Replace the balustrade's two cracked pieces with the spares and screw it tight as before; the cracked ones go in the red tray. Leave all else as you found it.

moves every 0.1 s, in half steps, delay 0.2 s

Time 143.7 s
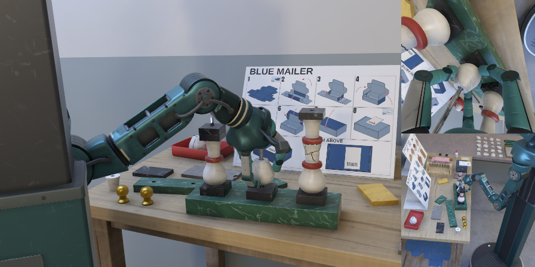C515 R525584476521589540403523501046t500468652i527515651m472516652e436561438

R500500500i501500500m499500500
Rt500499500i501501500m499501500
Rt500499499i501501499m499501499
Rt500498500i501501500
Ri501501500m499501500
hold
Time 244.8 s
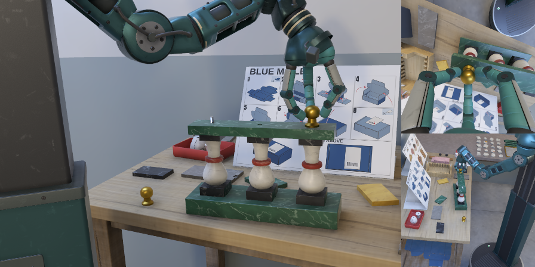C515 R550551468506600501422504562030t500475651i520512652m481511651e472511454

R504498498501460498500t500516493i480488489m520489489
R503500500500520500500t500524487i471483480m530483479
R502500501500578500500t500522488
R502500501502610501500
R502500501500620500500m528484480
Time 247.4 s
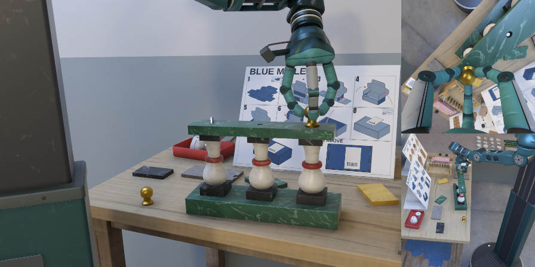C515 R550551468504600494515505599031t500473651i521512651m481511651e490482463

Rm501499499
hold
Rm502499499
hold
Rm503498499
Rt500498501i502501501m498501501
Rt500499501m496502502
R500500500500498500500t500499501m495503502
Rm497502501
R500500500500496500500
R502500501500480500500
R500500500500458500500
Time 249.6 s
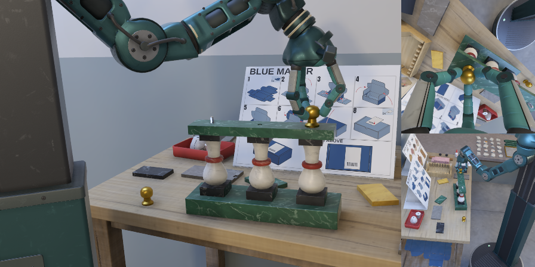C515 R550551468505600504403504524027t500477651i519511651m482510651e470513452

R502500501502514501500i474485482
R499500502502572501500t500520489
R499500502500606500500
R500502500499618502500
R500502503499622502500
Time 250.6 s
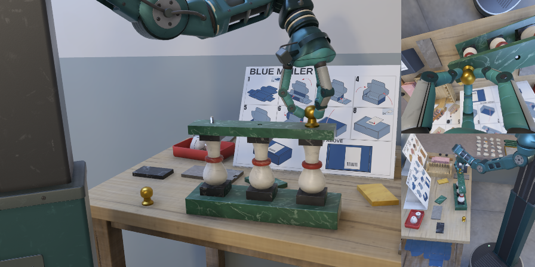C515 R550551468507600498473504596023t500479650i517510650m484509650e480500460

R497500498499554502500t500522489i475485484m523486484
R497498498499534502500
R497498498499514502500
hold
hold
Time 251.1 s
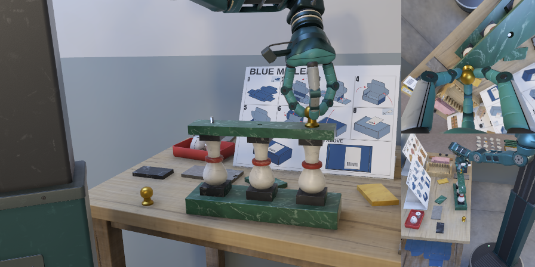C515 R550551468505600494512505599023t500478651i517510650m485509649e489483463

Rt500518492i481488489m518489489
Rt500506498i493496497m506496497
Rt500499500i501500500m499500500
Rt500499500
Rt500498500i502501500m499500500
Rt500498500i502501500m499500500
hold
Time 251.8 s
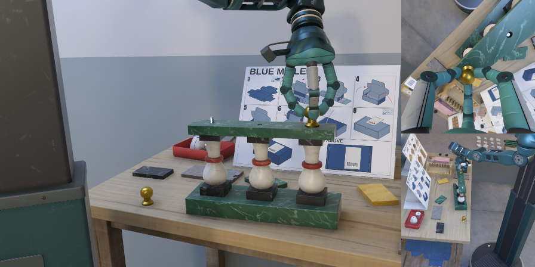C515 R550551468504600494513505599026t500477651i518511650m482510650e490481464

R498500499m500500499
hold
hold
hold
R500490500500494500500t500497500i503502500m497502500
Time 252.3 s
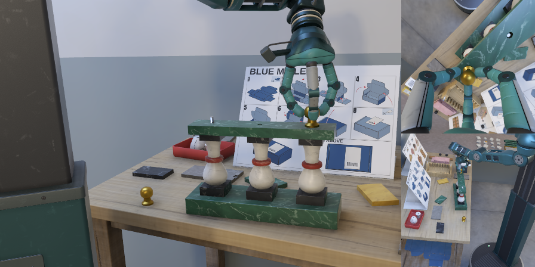C515 R550551468504600494514505599031t500474651i520512650m481511650e490481464

R500480500500486500500t500496500i505503501m494504501
R497462500501472498500t500496501i505503502m493504502
R495448504500460500500t500497501i504502502
R485446514497446500500
R475454527497434500500
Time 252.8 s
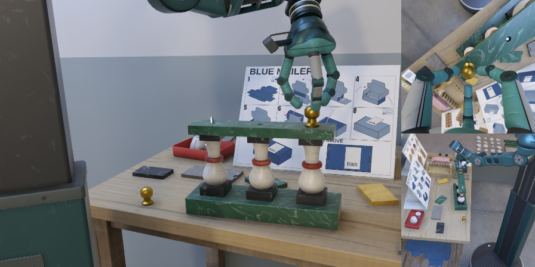C515 R550545468505600495499505600042t500470652i525514652m475515651e487489462

R461478543494428501500t500499500m499500501
R450500555493426502500
R444514563493430502500
R441516563493432502500
R435518564495436504500
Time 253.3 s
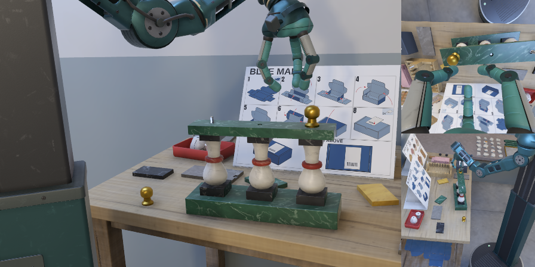C515 R540538478506600495440508580045t500469652i526515652m473516653e474504464

R427522566496440505500
R415526569498444506500
R404530573499448504500
R398532574499454504500
R396534575499456504500
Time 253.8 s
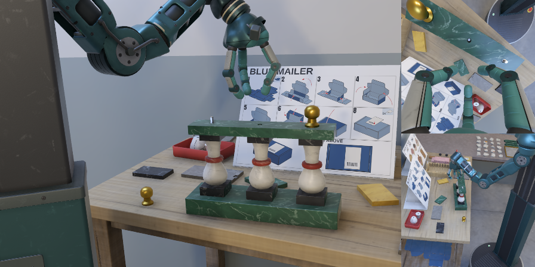C515 R520544497506600494406507534045t500469652i526515652m473516653e457516467

R397534573501456506500
R397534573501456506500
R395534572501456506500
R395536569502458504500
R395536569502458504500
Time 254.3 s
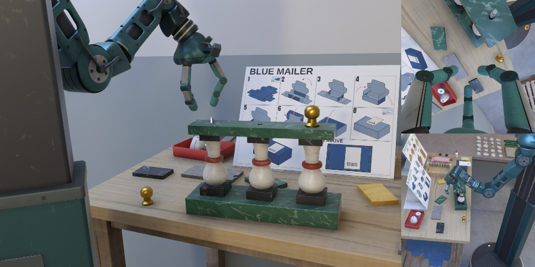C515 R492553517505600495400504492045t500469652i526515652m473516653e440523468

R395538569501458506500
R396536568502458504500
R394538566502458504500
R393538565502458504500
R393538565502458504500
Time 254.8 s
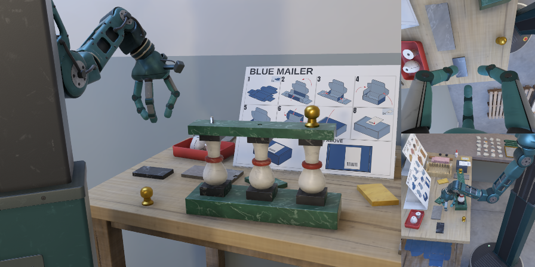C515 R463563536503600497412501453045t500469652i526515652m473516653e429526468

R392538567502458504500
R394536566503460502500
R403532561503462502500
R417528553503466502500
R443520537503476502500
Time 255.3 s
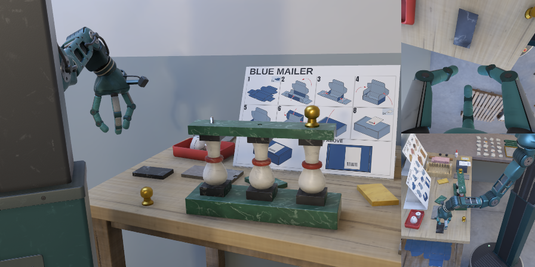C515 R433573553502600498436500423045t500469652i526515652m473516653e420524474

R466512522503486502500
R486504512
R496500505
hold
hold
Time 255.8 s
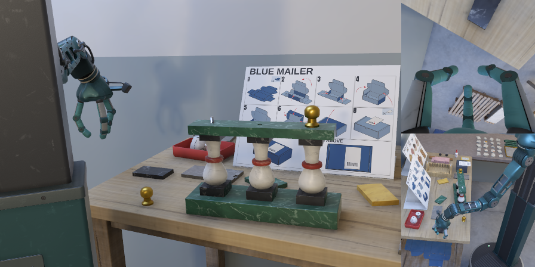C515 R422577561501600500450500414045t500469652i526515652m473516653e415520480

hold
B500500499
B493500496
B481500491
B468500490
B457500491
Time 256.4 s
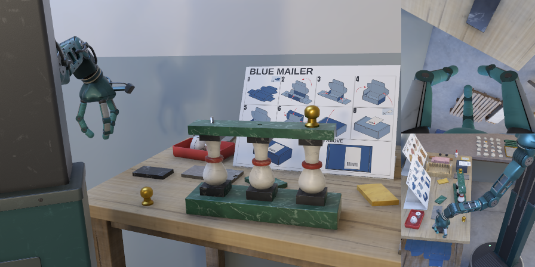C515 R426578559501600500447500415045t500469652i526515652m473516653e416521478

B448500487
B441499483
B438499480
R500500500 B440499476
B444499476
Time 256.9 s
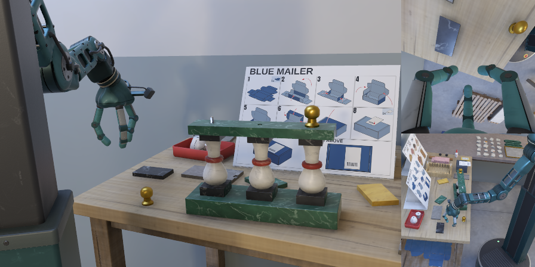C515 R441577535500600500441500419045t500469652i526515652m473516653e426520455

B451499478
B461499482
R497502505 B472498486
R497504507 B486498492
hold
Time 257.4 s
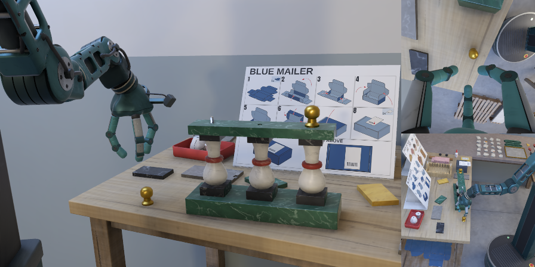C515 R456577502500600501434501425045t500469652i526515652m473516653e434521426

hold
hold
hold
hold
hold
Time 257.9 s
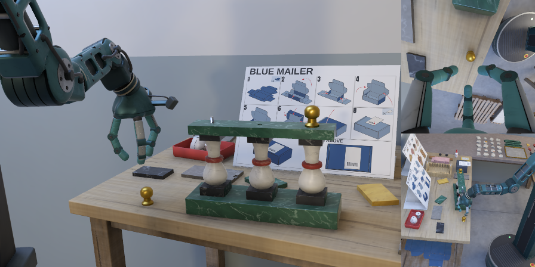C515 R457578502500600500434500425045t500469652i526515652m473516653e435521422

hold
hold
hold
B500500500
E510500
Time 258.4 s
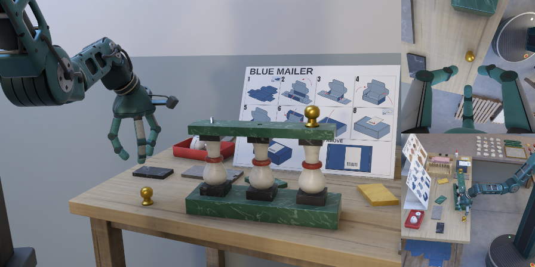C515 R457578501500600500433500425045t500469652i526515652m473516653e435521422

E535500
E567500
E592500
E598500
E581500
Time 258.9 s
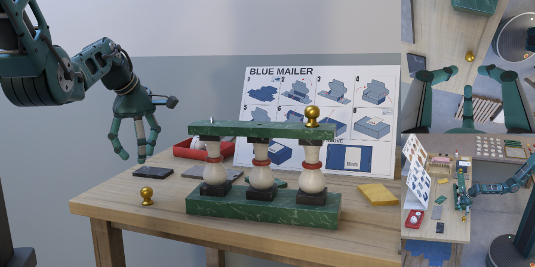C515 R458577501500600500433500425045t500469652i526515652m473516653e435521422

E550500
hold
hold
hold
hold
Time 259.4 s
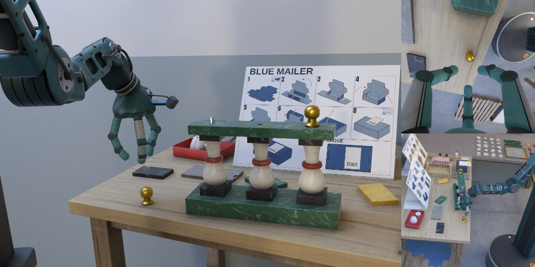C515 R458577501500600500433500425045t500469652i526515652m473516653e435521422

hold
hold
R502508499499500498500
R502520496499502496500
R505536494498504494500
R509552491497504492500
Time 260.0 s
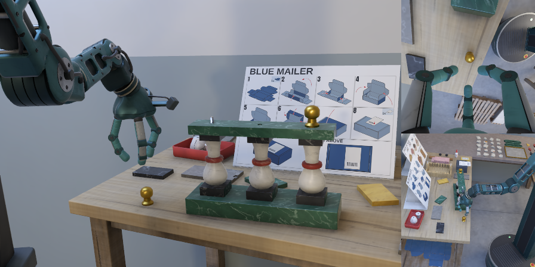C515 R458579501501600500433501426045t500469652i526515652m473516653e435520422

R508560494500502493500
R507562495499502496500t500502500i498499500m503498500
R505556497t500503500i496498499m505497499
R504544499502500499500t500509498i489493496m512493496
R502532499t500504500i497498500m503498500
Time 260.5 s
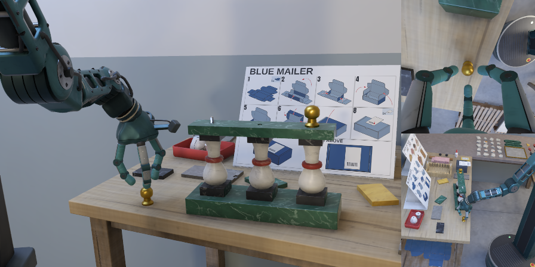C515 R460593499506600497431503427043t500470652i526515652m474515653e435520424

R502520499t500504500i498499501m503499501
R500510500t500502501i500500502m497502502
Rt500504501i498499501
Rt500504500i497498500
Rt500504498i494497497m508495497
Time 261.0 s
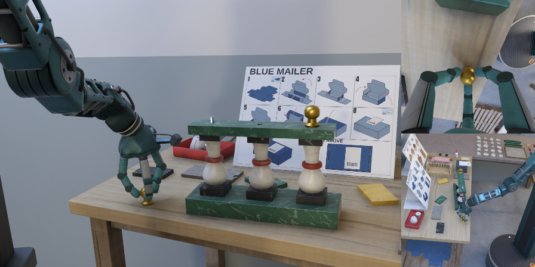C515 R460600499507600498432503427030t500476652i520512652m479512653e435518426

R500498500t500510494i486492492m517490492
R500492500t500507496i489494494m513492494
R500480500t500509496i488493494m513492494
R500464500t500511495i486491492m516491492
R501448502t500512495i484491492m517490491
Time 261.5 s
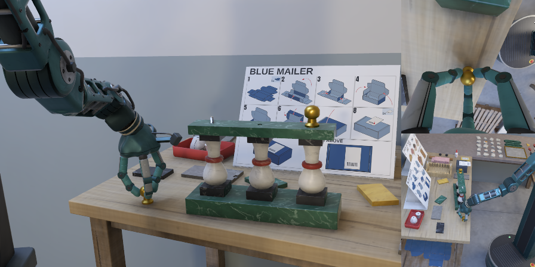C515 R460599499507600498432504427025t500479651i517510651m481511652e435518426

R506432498t500514494i482489490m519489489
R514420495498502501500t500516493i480488488m522487487
R527408490497504502500t500518491i478486486m524486485
R543396489495506503500i478486486
R556390485495506503500t500517491i478486486
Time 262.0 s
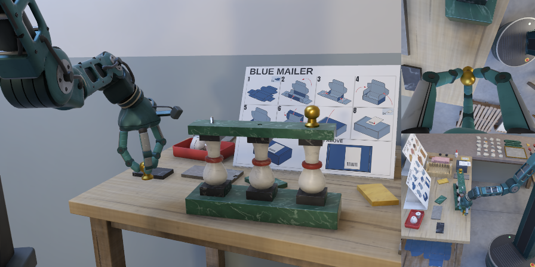C515 R462582498506600498431503428024t500480651i517510651m482511651e435521422

R563388482496504505500i478486486
R575396478500504503500
R586406475
R589430473502502499500
R587452477502500496500
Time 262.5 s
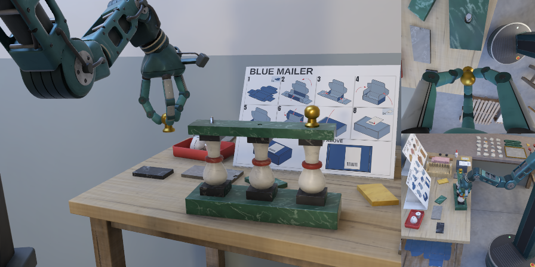C515 R477556494503600496428500431023t500480651i517510651m482511651e443518424

R566474482501498494500
R541484488i478486486m524485485
R518492494500500497500i478486486
R504496499i478486486
Rt500517492i478486486m524485484
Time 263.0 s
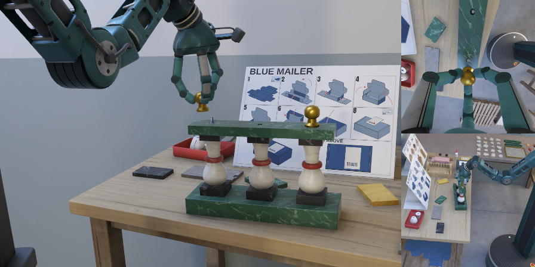C515 R497544488506600498428503431023t500480651i517510651m482510651e452515424

Ri479486486
R500500500t500519490i476484483m527484481
R505502497501498502500t500521488i474483481m529483479
R511506495i473483481m529482479
R517508493502496503500i473482481m529482479
R519508492501496504500i473482481m529482479
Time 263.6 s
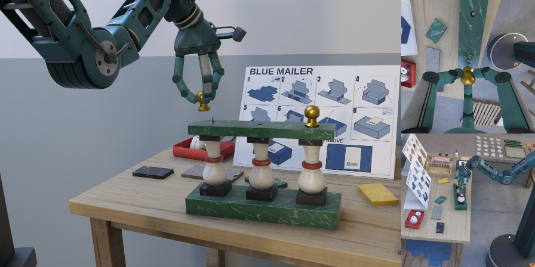C515 R497544488506600498428503430023t500480651i517510651m482510651e453515424

R513510493i473482481m530482479
R508510497501498502500t500521489i474482481m530482479
R502512499i474482481m530482479
R499514498i474482481m530482479
R499514498i474482481m530482479
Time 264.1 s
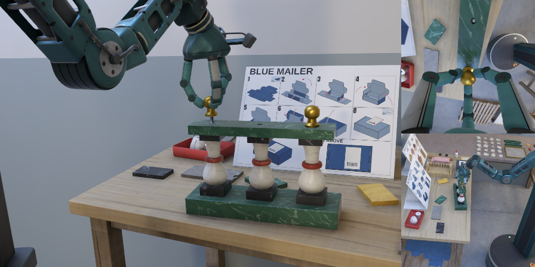C515 R501547486503600499430502429023t500480651i517510651m482510651e455515422

R500512500500508500500i474482481m529482479
R500508500497550500500t500520489i475482482m529482479
R500504500496594501500t500520490i475483483m528483480
R500504500496614501500i475483483m528483480
R500504500494620499500i475482483m528483480
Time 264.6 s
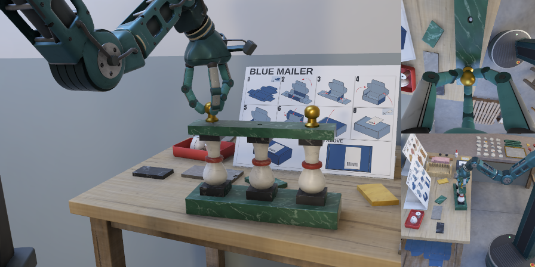C515 R501550486503600499425502434023t500480651i517510651m482510651e454515423

R500504500494618499500i475482483m528483480
R500504500494614499500i475482482m528483480
R500504500496600498500i475482482m528483480
R500504500496582498500i475482483m528483481
R500504500497574500500i475482483m528483481
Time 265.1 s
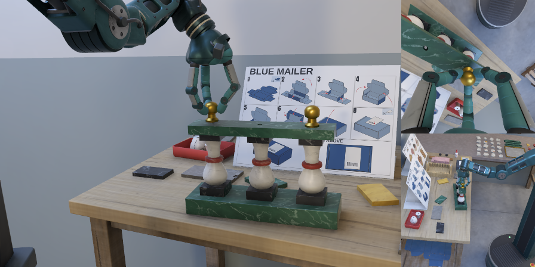C515 R501550486499600494409502542023t500480651i517510651m482510651e457500438

R502504499498552501500i475482483m528483481
Rt500520490i476482483m527483481
Rt500519490i476482483m527483481
Ri476482483m527483481
Rt500517491i478484485m525485483
